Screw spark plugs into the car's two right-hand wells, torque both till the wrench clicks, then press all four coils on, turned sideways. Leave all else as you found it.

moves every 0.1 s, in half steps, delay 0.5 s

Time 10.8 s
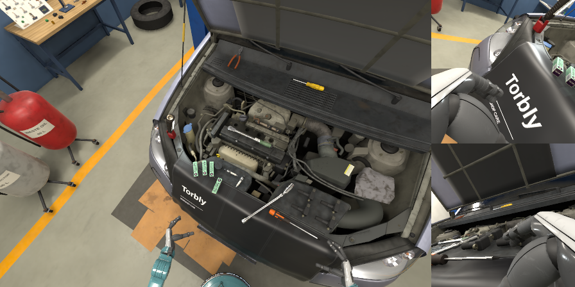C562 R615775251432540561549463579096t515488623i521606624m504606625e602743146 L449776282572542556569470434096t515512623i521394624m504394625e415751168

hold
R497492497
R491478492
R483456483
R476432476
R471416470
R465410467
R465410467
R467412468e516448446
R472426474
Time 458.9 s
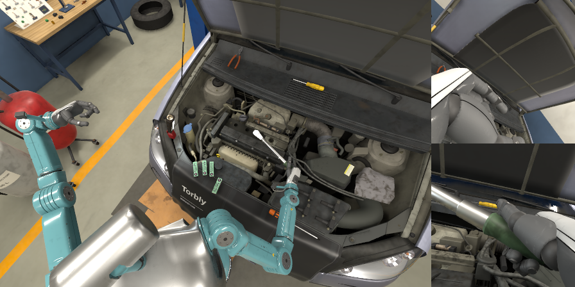C562 R588769357491568572567451555000t567596577i522541577m505538568e550729246 L388636355591500458458500409025t515481624i515426625m506457574e359665292

R490496495495502497500
R493498495496502498500
hold
Rm500503492
hold
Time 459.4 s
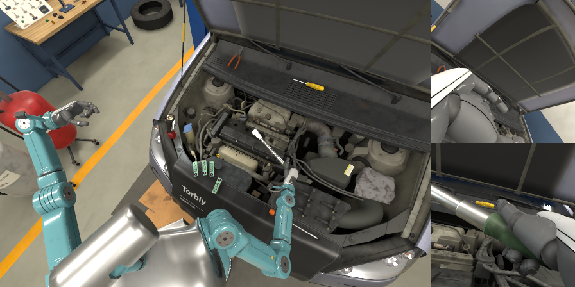C562 R586768356495569572569451553000t567596577i522540577m505538568e548729243 L388636355591500458458500409025t515481624i515426625m506457574e359665292

hold
hold
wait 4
R499500498
R495500497496500498500
R490500495496502498500
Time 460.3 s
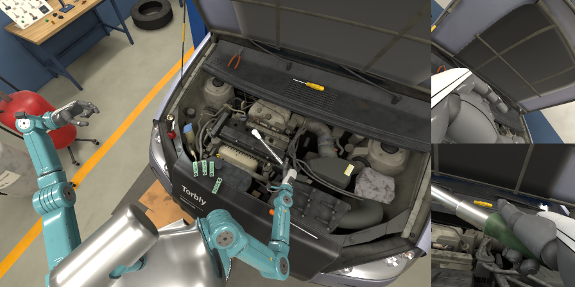C562 R584768355497569572570450551000t567596577i522540577m505538568e547729242 L388636355591500458458500409025t515481624i515426625m506457574e359665292

R488500495496504498500
R488500495496504498500e505490493
R488500495496504498500i500499493
R489500496
R489500496497504500500
R489500496
R488500495496504498500
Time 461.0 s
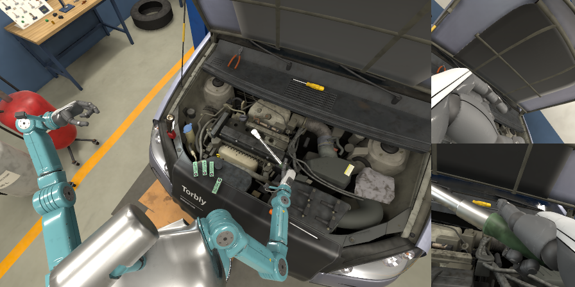C562 R582768354499570572571450550000t567596577i522540576m505538568e546730241 L388636355591500458458500409025t515481624i515426625m506457574e359665292

R486500496496504498500
R487500498m500503491
R489500496497502500500
R489500496496504501500
R487500498496504498500i500499493
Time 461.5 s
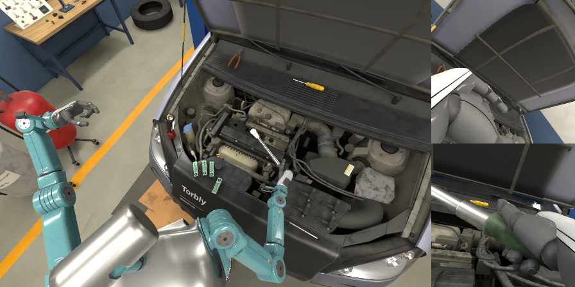C562 R579768353501570572573450547000t567596577i522540576m505537568e544731239 L388636355591500458458500409025t515481624i515426625m506457574e359665292

R487500498496502498500
R487500498496504498500
R487498498496504498500m500503491
R487498498496502498500i500499493
R487498498494502500500
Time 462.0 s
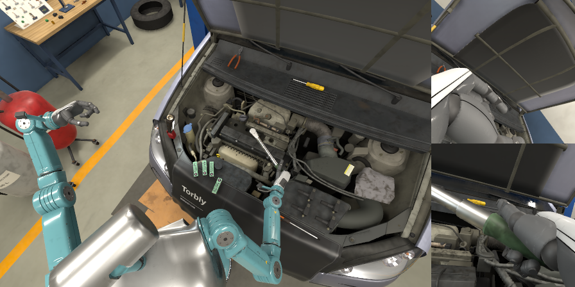C562 R576768353504570572575451544000t567596577i522539576m505537567e541732238 L388636355591500458458500409025t515481624i515426625m506457574e359665292

R487500498493504498500
R487500498493504498500i500499493
R487500498m500504491
R487500498494502500500
R487502498493504498500i500499493
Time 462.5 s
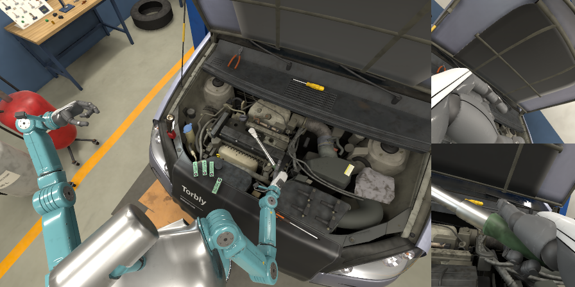C562 R573768352507570572577450541000t567596577i522539575m505536566e538734238 L388636355591500458458500409025t515481624i515426625m506457574e359665292

R489502499493504498500
R489500499493504498500m500504491
R489500499494504500500e498502501
R487502498494504500500i500499493e500500500
R487502498493504498500e508496501
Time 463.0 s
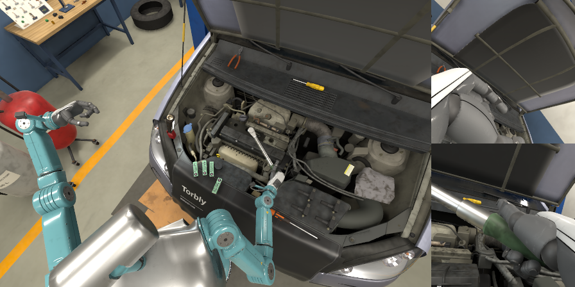C562 R570768351510570571578451538000t567596577i522538575m505535566e535736237 L388636355591500458458500409025t515481624i515426625m506457574e359665292

R489500499e514494501
R487500501492502499500e514494501
R489502499492504499500e513494502
R487500501493504498500e513494502
R487502501493504498500e515494502
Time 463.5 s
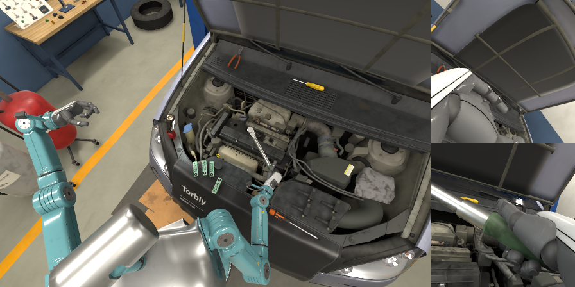C562 R567768351513570570580451535000t567596576i522538574m505535566e531738237 L388636355591500458458500409025t515481624i515426625m506457574e359665292

R489502499493504498500i500500493e515494502
R489502499493504498500e514494504
R487500501493504498500e514494504
R487500501492504499500e512496505
R487500501492504499500m500504491e512498505
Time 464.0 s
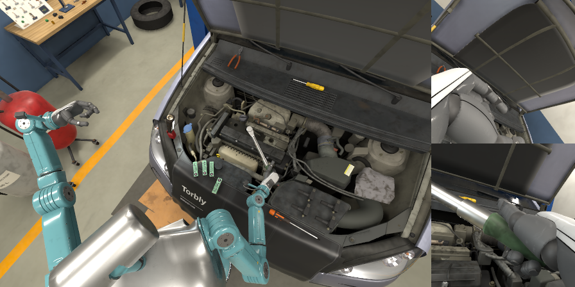C562 R564768351516570569581451532000t567596576i522538574m505535565e531738237 L388636355591500458458500409025t515481624i515426625m506457574e359665292

R487502501494504500500e512498505
R487502501494504500500e512498505
R487502501492504499500e511498506
R487500501492504499500e511498506
R486500499493504498500e509498508
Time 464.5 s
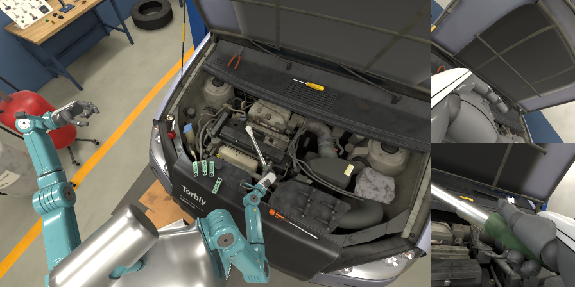C562 R561768351518571568582450529000t567596576i522538574m505535565e531739238 L388636355591500458458500409025t515481624i515426625m506457574e359665292

R487500501493504498500e509498508
R487502501493504498500e509500508
R487502501494506500500e508502509
R489500499e508500509
Re507498505
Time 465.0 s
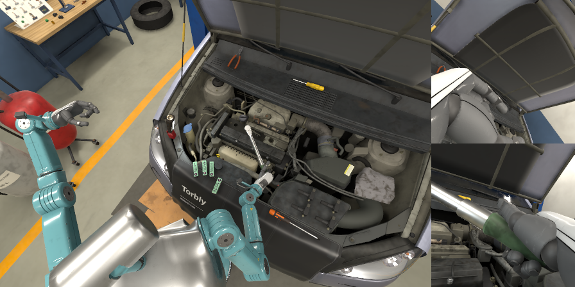C562 R558768351521571568583450526000t567596576i522538574m505535565e531739239 L388636355591500458458500409025t515481624i515426625m506457574e359665292

R497500500e505498503
Re505500503
hold
hold
hold
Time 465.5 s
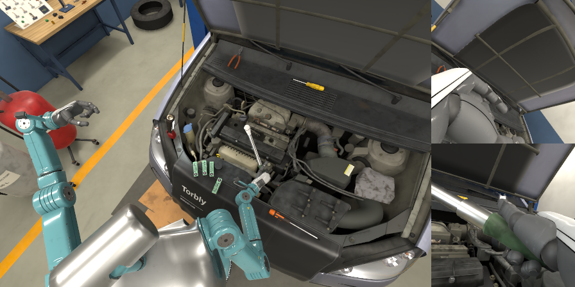C562 R555768351523570567584450523000t567596576i522538574m505535565e532739241 L388636355591500458458500409025t515481624i515426625m506457574e359665292

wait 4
R494500500
R490500501493504498500e495506507
R486500502e492508509
R484500503493504498500e495506510
R484500503492504499500e501504513
R484500503492506499500e505504514
R483500505e506506516
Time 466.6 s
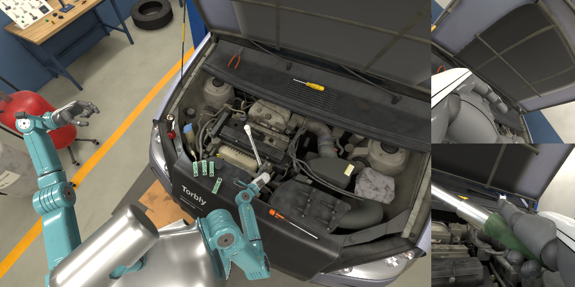C562 R555768351524570567584450523000t567596576i522538574m505535565e532739241 L388636355591501458458500409025t515481624i515426625m506457574e359665292

R483500507493504498500e505506517
R483498507493504498500e499508517
R483498507492506497500e493510517
R481498509m500504491e489512518
R479498510490504498500e486512517
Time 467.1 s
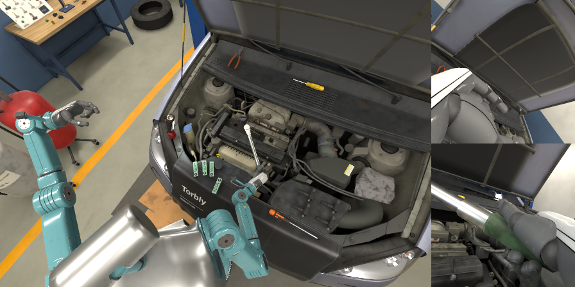C562 R552768350526571566585451519000t566597576i522538574m505535565e531741242 L389636355591501458458500409025t515481624i515426625m506457574e359665292

R479498510490504498500i500500493e486514517
R479498510490506498500e489514521
R481500511m500505491e496510522
R479498513492504497500e500508524
R479498513492504497500e500510527
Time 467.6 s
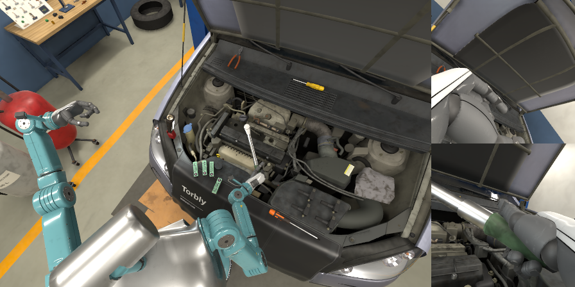C562 R549768350529570565585450516000t566597576i522537574m505534564e530742244 L389636355591501458458500409025t515481624i515426625m506457574e359665292

R479498513489504496500e500510527
R478498514489504496500i500500493m500505491e497510527
R478498514489504496500e490510525
R498500501493500498500
Rm500505491
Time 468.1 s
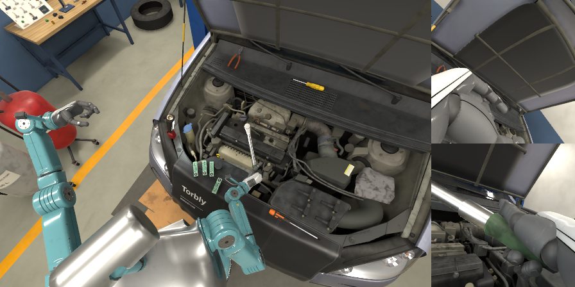C562 R546768351531570565586451511000t565598576i522537573m505534564e528743246 L389636355591501458458500409025t515481624i515426625m506457574e359665292

R498498504
Ri500500493
L498500501
hold
hold
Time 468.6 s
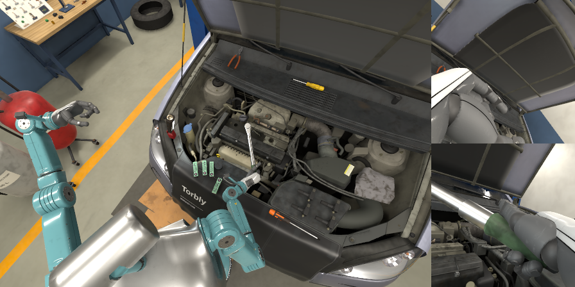C562 R545768351532569565587452509000t565598576i522537573m505533563e528744248 L388636355591501458458500409025t515481624i515426625m506457574e359665292

hold
R495500504492498499500
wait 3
R500498506
R505498503490496498500
R514500501489494499500
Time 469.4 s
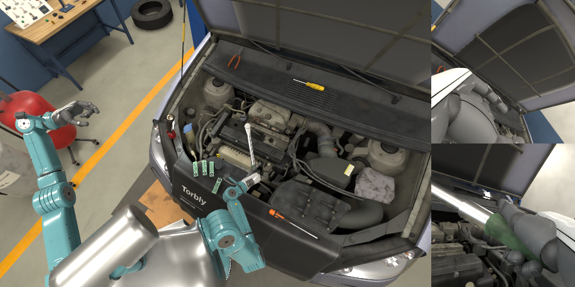C562 R545768351532569565587451509000t565598576i522537573m505533563e528744247 L388636355591501458458500409025t515481624i515426625m506457574e359665292

R523500499486492499500
R530500498486492499500
R531500496486490499500
R533498498486490499500e540476491
R533494501486490499500e541474496
R532492504485490498500e543472500
R531488505483490496500e544470501
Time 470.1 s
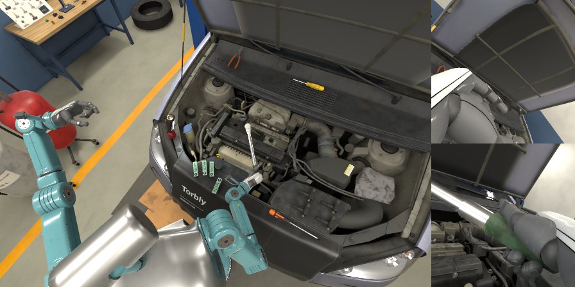C562 R548768350530570564586451513000t565597576i522537573m505533564e531742246 L388636355591500458458500409025t515481624i515426625m506457574e359665292

R529486506482490497500e544470501
R529486506483490499500e544468504
R529486506485490498500e544466504
R529486509483492496500e546464507
R528488510483492496500e542466508
